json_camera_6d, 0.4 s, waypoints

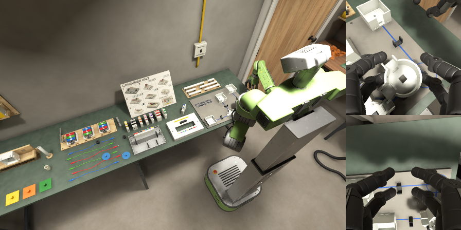R 667 -224 1634, 3 59 80, 36 74 -56, 24, tips 18 -20 146, 18 20 146, -18 21 147, -18 -20 147. L 583 -119 1579, 18 -12 98, 97 20 -15, 50, tips 18 33 147, 18 -33 147, -18 -34 147, -18 35 147. Base. Camera 2161, -1 -60 -80
{"right": {"position": [0.667, -0.224, 1.634], "rotation": [0.932, -0.308, 0.189, 0.360, 0.744, -0.563], "gripper": 0.024, "thumb": [0.018, -0.020, 0.146], "index": [0.018, 0.020, 0.146], "middle": [-0.018, 0.021, 0.147], "ring": [-0.018, -0.020, 0.147]}, "left": {"position": [0.583, -0.119, 1.579], "rotation": [0.180, -0.971, -0.155, 0.967, 0.204, -0.152], "gripper": 0.050, "thumb": [0.018, 0.033, 0.147], "index": [0.018, -0.033, 0.147], "middle": [-0.018, -0.034, 0.147], "ring": [-0.018, 0.035, 0.147]}, "base": [0.000, 0.000, 0.000]}

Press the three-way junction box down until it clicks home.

{"right": {"position": [0.678, -0.235, 1.639], "rotation": [0.872, -0.394, 0.289, 0.489, 0.696, -0.525], "gripper": 0.024, "thumb": [0.018, -0.020, 0.146], "index": [0.018, 0.021, 0.146], "middle": [-0.018, 0.021, 0.147], "ring": [-0.018, -0.020, 0.147]}, "left": {"position": [0.641, -0.105, 1.602], "rotation": [0.209, -0.963, -0.170, 0.953, 0.239, -0.188], "gripper": 0.050, "thumb": [0.018, 0.033, 0.147], "index": [0.018, -0.033, 0.147], "middle": [-0.018, 0.004, 0.133], "ring": [-0.018, -0.004, 0.133]}, "base": [0.000, 0.000, 0.000]}
